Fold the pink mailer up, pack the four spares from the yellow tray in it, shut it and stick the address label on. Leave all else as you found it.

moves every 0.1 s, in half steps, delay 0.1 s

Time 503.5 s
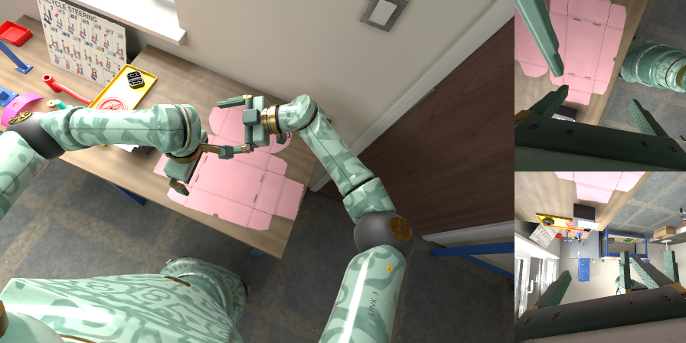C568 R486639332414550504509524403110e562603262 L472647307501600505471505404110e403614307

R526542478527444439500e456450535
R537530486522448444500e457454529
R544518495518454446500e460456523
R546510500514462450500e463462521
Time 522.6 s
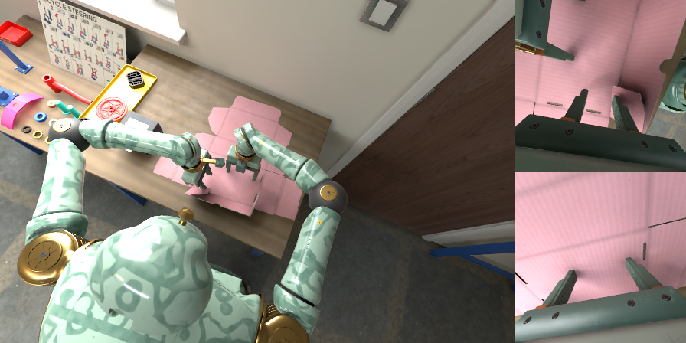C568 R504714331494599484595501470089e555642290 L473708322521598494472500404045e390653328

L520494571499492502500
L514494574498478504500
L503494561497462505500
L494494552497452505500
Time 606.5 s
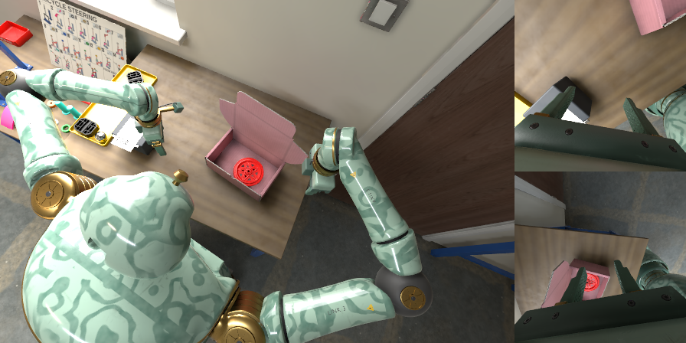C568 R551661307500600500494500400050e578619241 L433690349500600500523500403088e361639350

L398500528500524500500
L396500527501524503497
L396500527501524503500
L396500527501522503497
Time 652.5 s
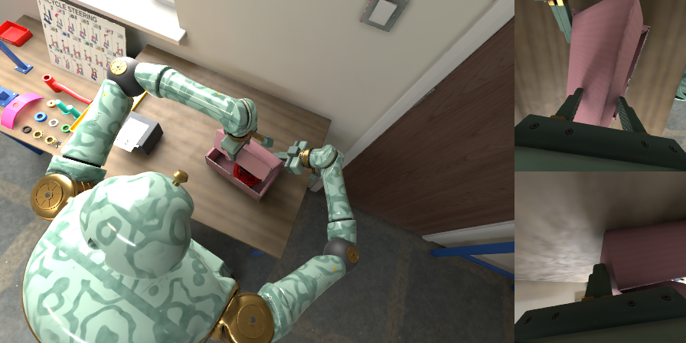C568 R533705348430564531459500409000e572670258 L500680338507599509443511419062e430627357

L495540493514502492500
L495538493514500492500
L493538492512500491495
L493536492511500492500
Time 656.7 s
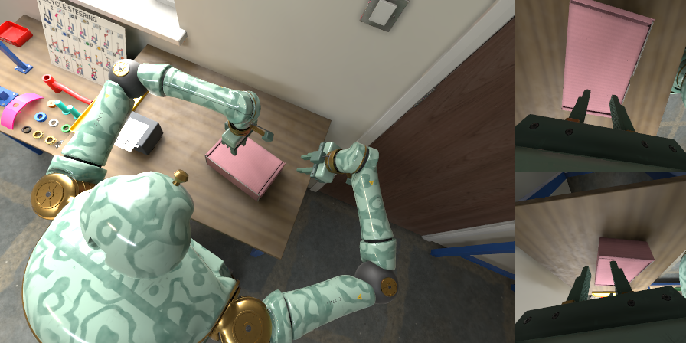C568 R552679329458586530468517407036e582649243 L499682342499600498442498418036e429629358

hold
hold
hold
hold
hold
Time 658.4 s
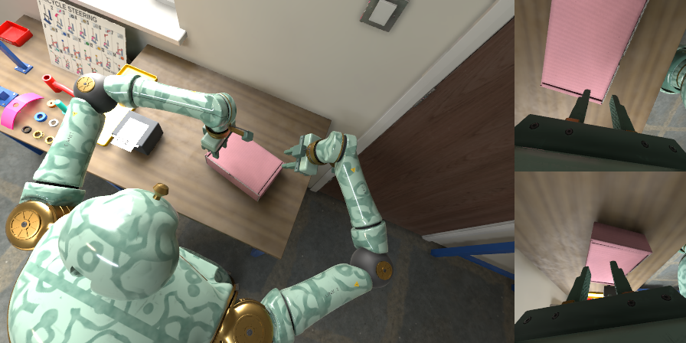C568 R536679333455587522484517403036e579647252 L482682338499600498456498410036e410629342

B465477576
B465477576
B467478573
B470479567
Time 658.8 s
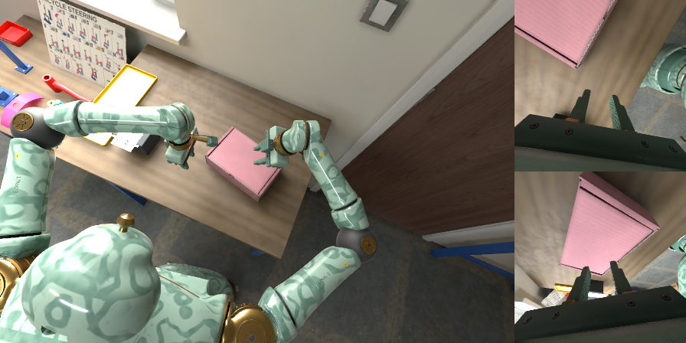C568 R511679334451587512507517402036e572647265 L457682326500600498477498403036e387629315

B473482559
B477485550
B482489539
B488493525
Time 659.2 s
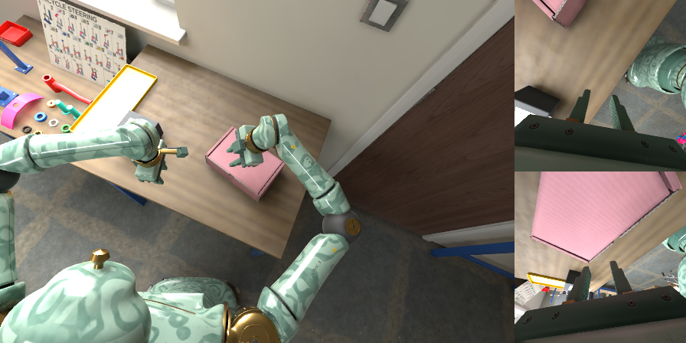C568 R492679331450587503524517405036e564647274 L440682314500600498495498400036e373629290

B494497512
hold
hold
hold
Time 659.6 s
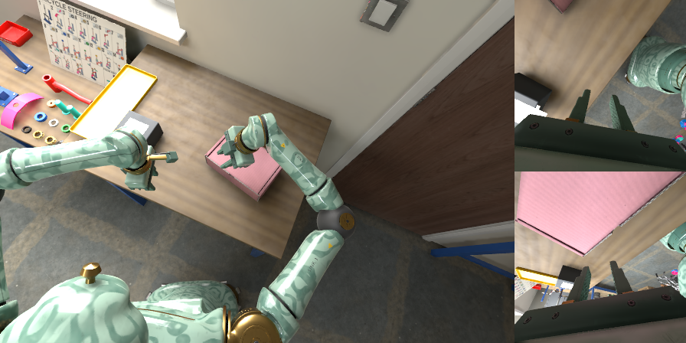C568 R487679329450587500529517406036e561647277 L436682310500600498500498400036e370629283

hold
R528498511490520490493 L469496526518506496503
R557496525482540479486 L437496556534512492504
R567494528478546474500 L420496566544514490500
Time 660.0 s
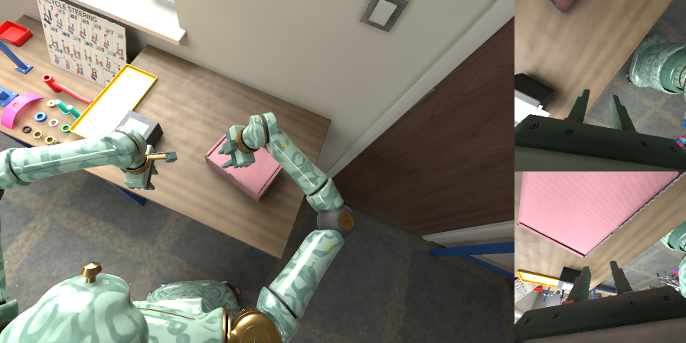C568 R489679330452588501524514404034e561646277 L434682312501600503498503400039e367630282

R567496528478546474493 L420498561546516491500
R569496529478548474500 L425498557549516490500
R570496530478548474494 L428500552550516489500
R569496529478548474500 L434498541551516490500
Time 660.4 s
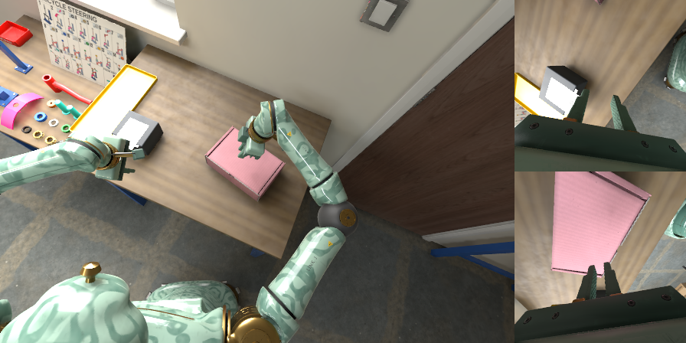C568 R504678337469595499490495401015e560640278 L417681326510593535488537408040e348640274

R569496529478548474492 L440498531551516490500
R569496529478546474500 L446496518551516490500
R563494526479544477500 L452498508551516490500
R540494515488528484500 L464506503549514490500
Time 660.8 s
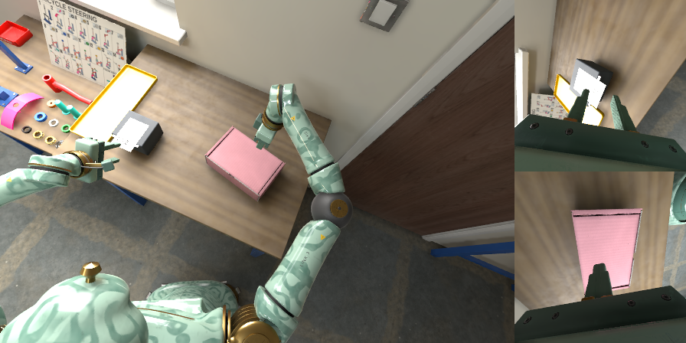C568 R519678343485598490455484412000e553634282 L404681333523573565482569430040e331653259

L476518503545510488494
L491538509539506487500
R500500500 L502552513532502488500
L504536509520500493500
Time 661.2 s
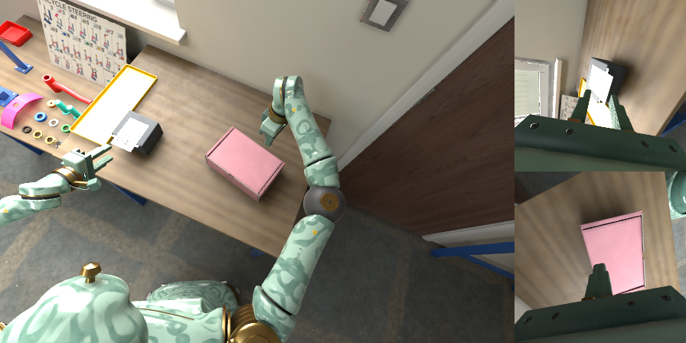C568 R524677345490598486443483420000e549632284 L398686334533546582483589457034e323663245

L504512502
R501498498500500500500 L501500498503500499500
L500498500
hold
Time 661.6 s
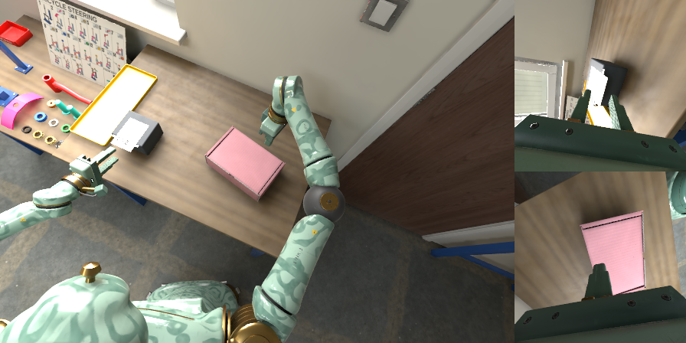C568 R524677345490599486443483420000e549632284 L399691335535537586486593465034e324668242

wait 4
R501500498
hold
R500500500
hold
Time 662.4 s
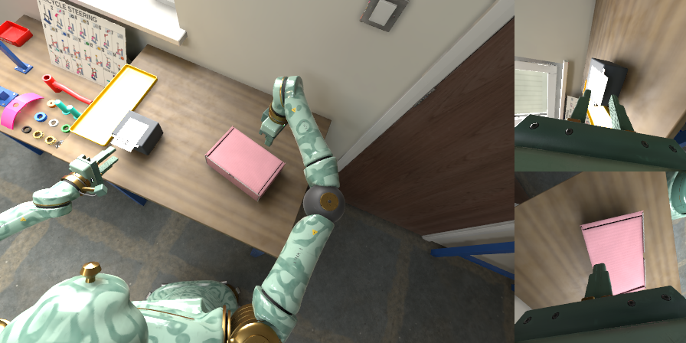C568 R524677345490598486443483420000e549632284 L398691335535537586486593465034e324668242

hold
R501498498 L495508509513498493500
L490518518525498488500
L493524521523498492500
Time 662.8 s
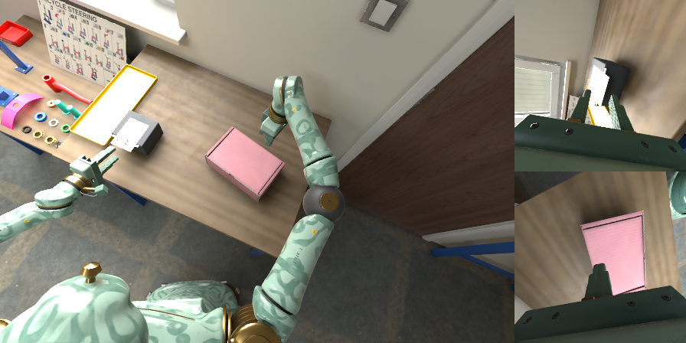C568 R524678345490598486443483420000e549632284 L398692337535531588489595471034e324670242

L500518525516498495500
L509510533
L512506532
L509502521501500498500
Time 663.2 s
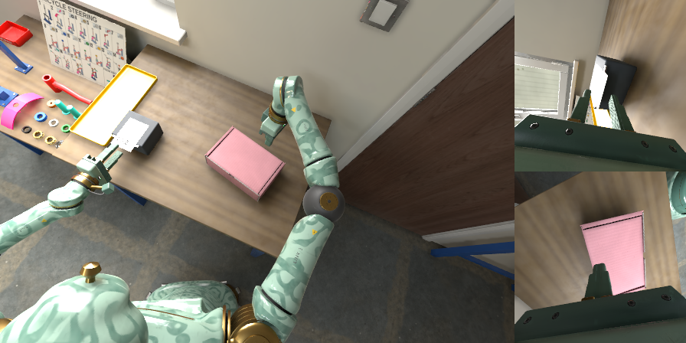C568 R524677345490598486443483420000e549632284 L398695343535521591492598480034e328679241

hold
hold
L499498497500500500466
hold
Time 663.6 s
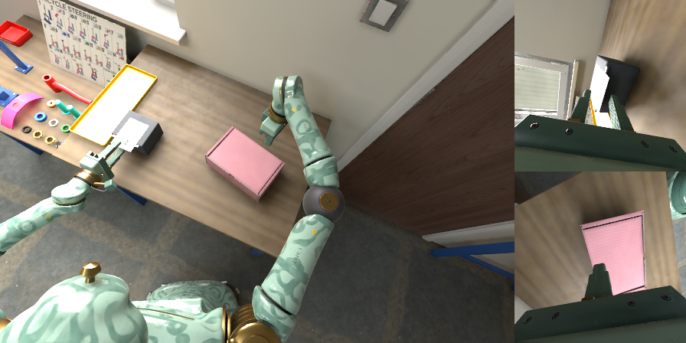C568 R524677345490598486443483420000e549632284 L399696345536521591493598481031e329680243

hold
hold
L501502498
hold
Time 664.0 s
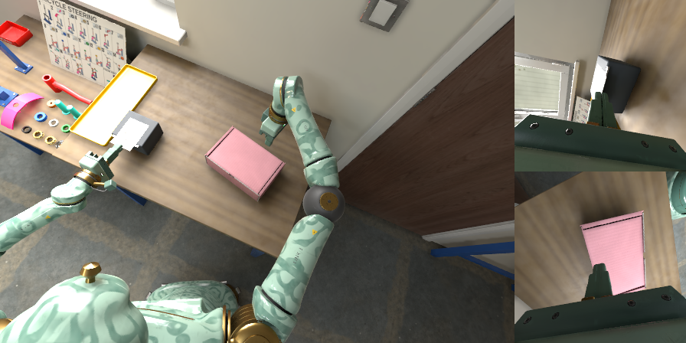C568 R524677345490598486443483420000e549632284 L399695345536520591492598481000e329680243

hold
hold
L498484495
L497464489
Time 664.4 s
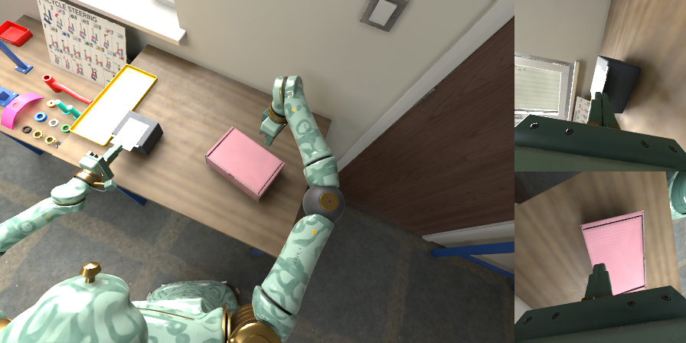C568 R524678345490598486443483420000e549632284 L399695345536520591492598481000e329680243

L494440483
L502430485
L540452502500504500500e510478535
L583480519500508500500
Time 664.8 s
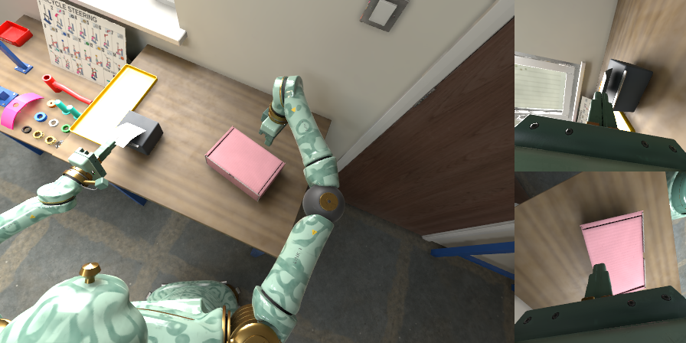C568 R524677345490599486443483420000e549632284 L400683342536520591493598481000e326674243

L603494525500508500500
L607496521500508500500
L607496513502508501500
L607498509500506500500
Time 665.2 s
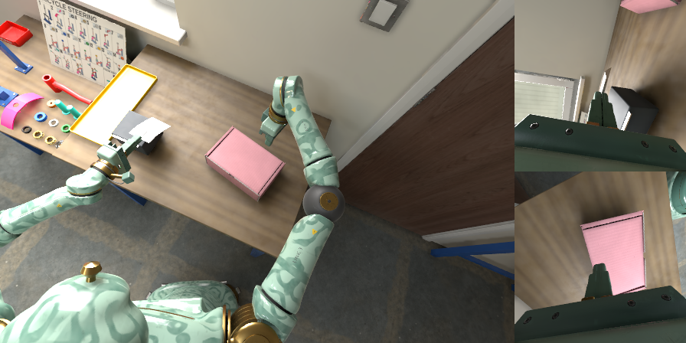C568 R524677345490598486443483420000e549632284 L421682347541521589491598481000e337677257

L606498502500506500500
L608496496500508500500
L606496490500508500500e576510540
L606496486500508500500e579508535
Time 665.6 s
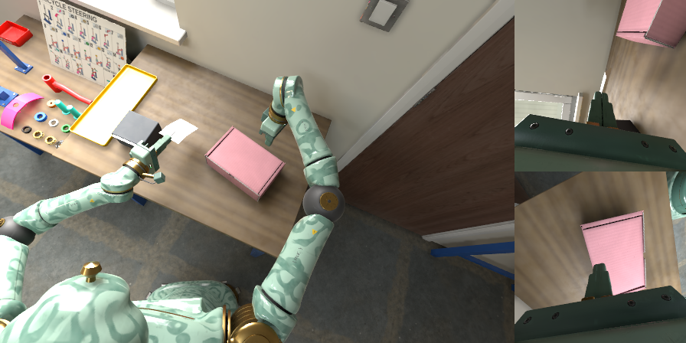C568 R524677345490598486443483420000e549632284 L445682348546521586490598482000e354682268

L605498480500506500500e580510528
L605498476500506500500
L603498470500508500500
L602496465500508500500
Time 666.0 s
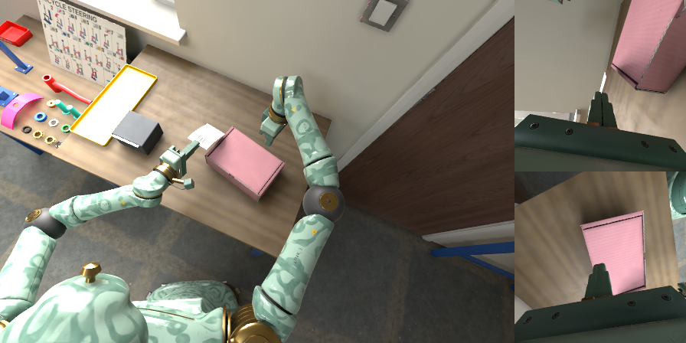C568 R524678345490598486443483420000e549632284 L468682344550521584489598482000e371684275

L600496459500506500500
L599498454500506500500
L598498451500506500500
L590496454501506498500e573500497
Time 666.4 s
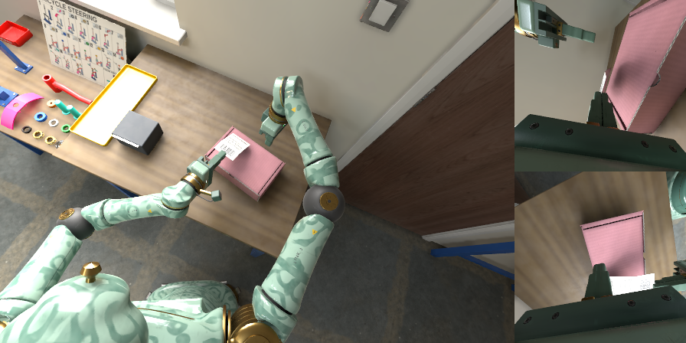C568 R524678345490598486443483420000e549632284 L490682336554521581488598482000e389686276

L555496471e544496499
L517498489500502500500e513498501
hold
hold
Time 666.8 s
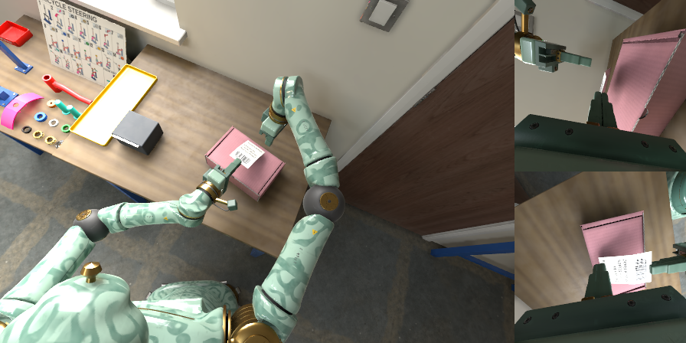C568 R524678345490598486443483420000e549632284 L499681331556521580488598483000e400686276

hold
hold
L506516497495502504500
R494504499 L512534495491504509500
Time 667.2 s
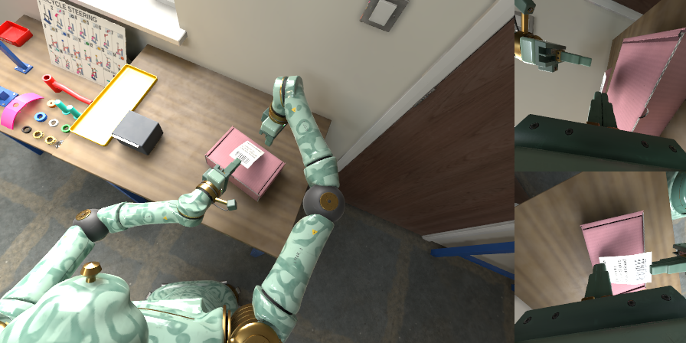C568 R524677345490598486443483420000e549632284 L499682331556521580488598482000e399686276

R469524499 L510534494485502510500
R441546495 L501524494482500513500
R433560486 L497518494481500514500
R442562477 L497516494481502514500
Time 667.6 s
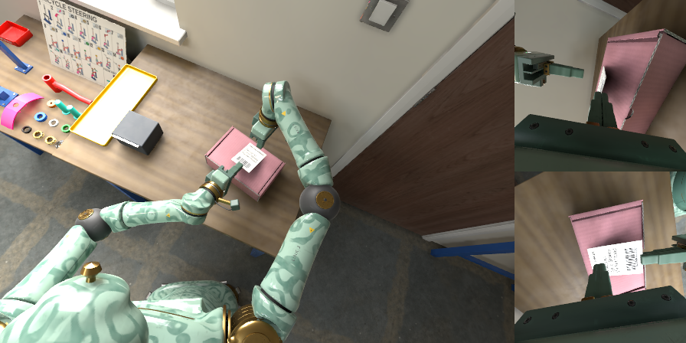C568 R516684345490598486443483420000e548635285 L501688330555535576480594471000e401685276

R464552478 L498516495481502514500
R484542484 L498512495481500514500
R496534491 L497510496481500514500
R500528496 L499508497481500514514
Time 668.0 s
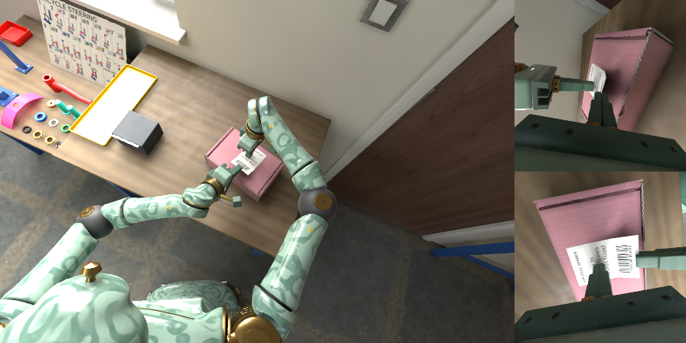C568 R509696341490599486443483420000e549642285 L500692329550551570470586459000e404682277

R499518497 L500502500488500509500
L500494500
L500490500
L499486497
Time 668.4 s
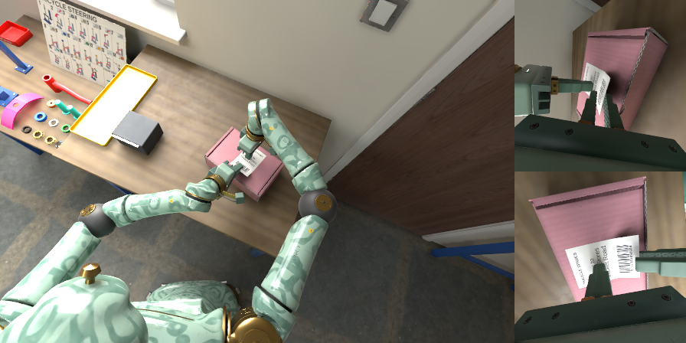C568 R509696341490599487443483420000e549643285 L500692329548559565465581453014e407679278

L491480488
R501514498 L482472479500498500503
R501498498 L469458474
R499482497498500499540 L462448474500500500516
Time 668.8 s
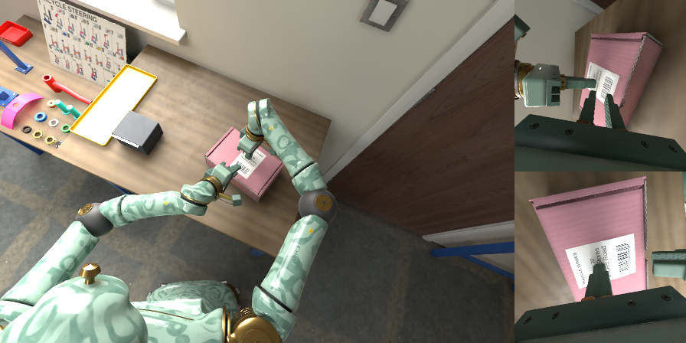C568 R509696341490599487443483420000e549643285 L498687325547559566466581452017e405679279

R495474493507500495540 L449448497
R490476485515500490540 L441452520500500500517
R492492489518500487540 L434456532
R497504496518502487525 L438460534
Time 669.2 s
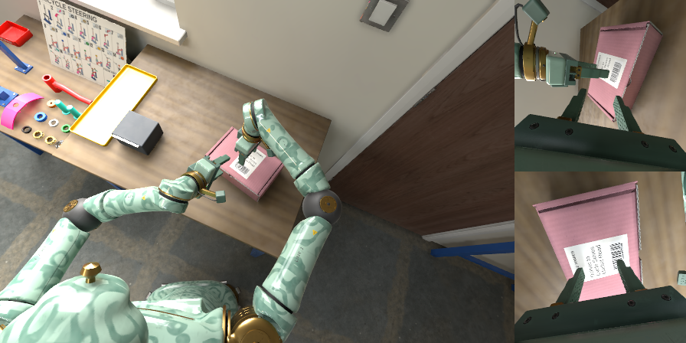C568 R508692339495600493442491419073e551641284 L486676326547559566466581452050e398676281

R501514498511502492500 L462476523
R501520498 L487490507
R501526498
R500528500
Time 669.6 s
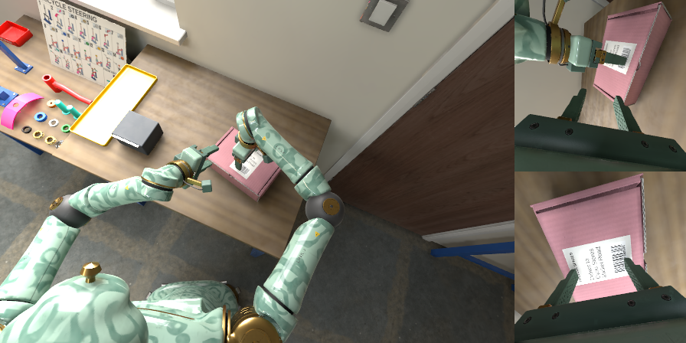C568 R508696339500600500441500419084e553642283 L480672330548559566466581452050e391674282

R501522498
hold
hold
hold
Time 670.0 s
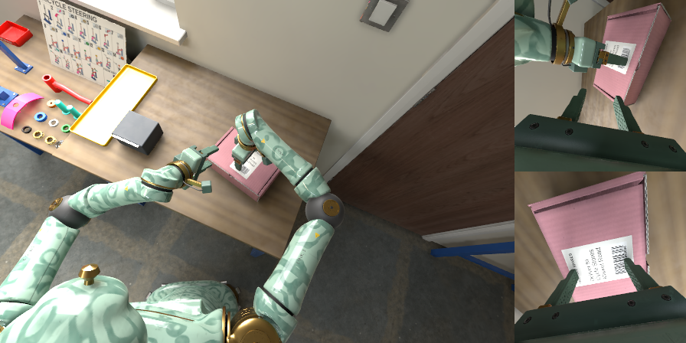C568 R508696339501600503441503419083e553643282 L479672330547559566466581452050e391674282

hold
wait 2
L502502505
L502502508
L502502505
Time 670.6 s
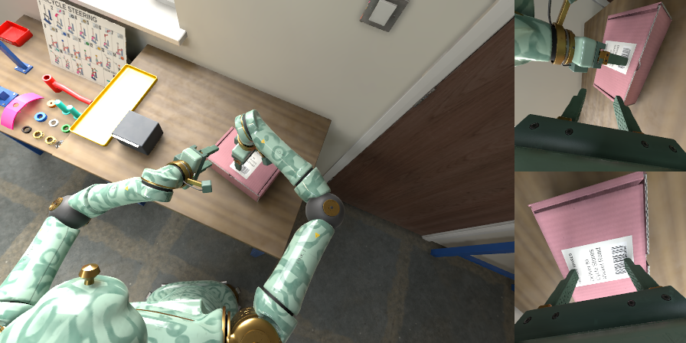C568 R508696339501600503441503419083e553643282 L480672330548559566466581452050e391674282

hold
hold
R499496497
R501470498
R505434496
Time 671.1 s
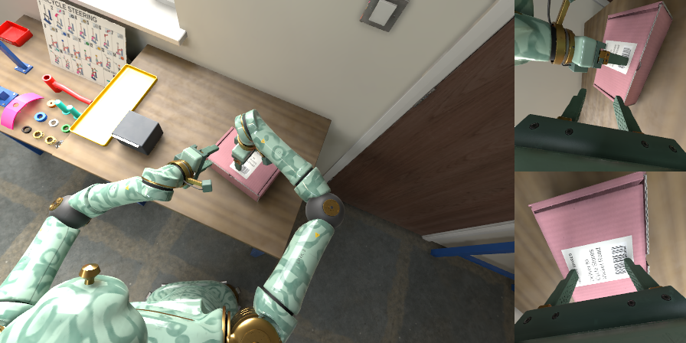C568 R508696339501600502441502419084e553643282 L480672330547559566466581452050e391674282

R510410485
R532422467
R555446450
R571458438
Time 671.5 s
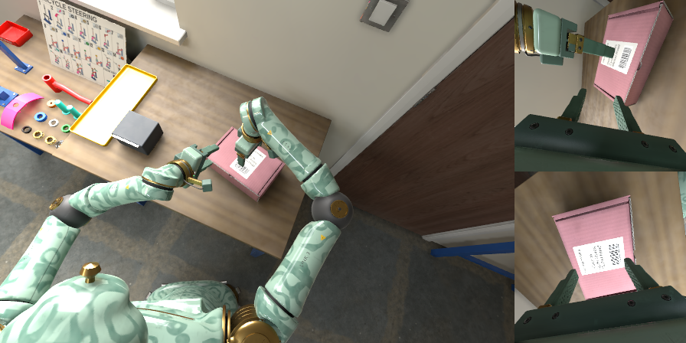C568 R511681336500600500441500419084e556634280 L480672331548559566466581452050e391674282

R574462433
R574464431
R572466437
R546480459
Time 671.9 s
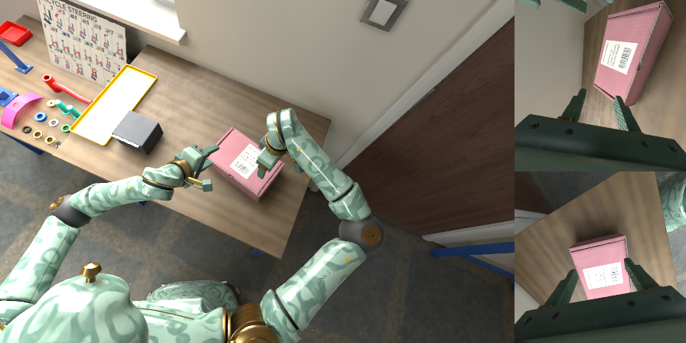C568 R526673323499600501441500419084e570631266 L480672331548559566466581452050e391674282

hold
R501500498
hold
hold
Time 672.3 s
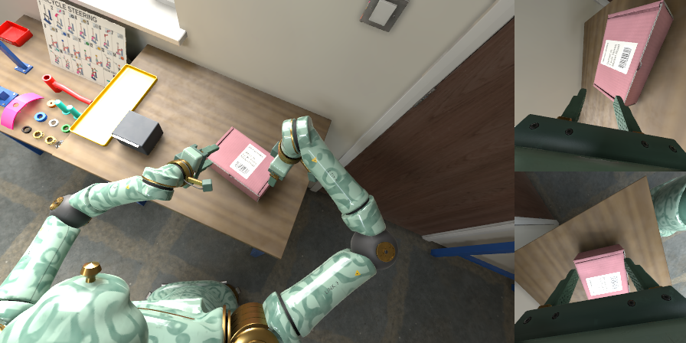C568 R532670318499600500441500419084e574631261 L480672331547559566466581452050e391674282

hold
hold
hold
hold
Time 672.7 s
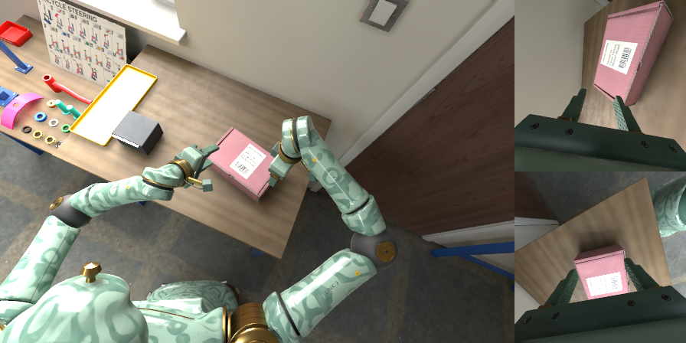C568 R532670317500600500441500419084e574631261 L480672331547559566466581452050e391674282

hold
hold
hold
hold
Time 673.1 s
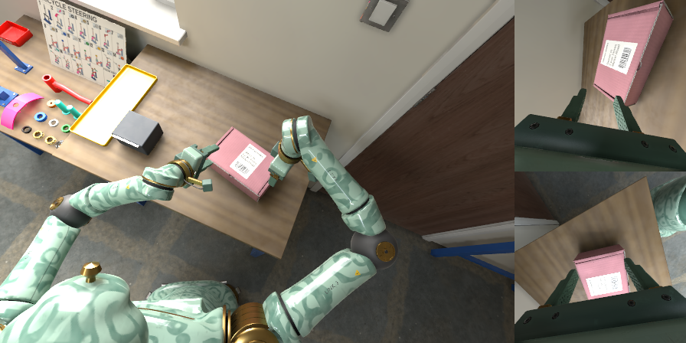C568 R532670317500600500441500419084e574631261 L480672331547559566466581452050e391674282

done
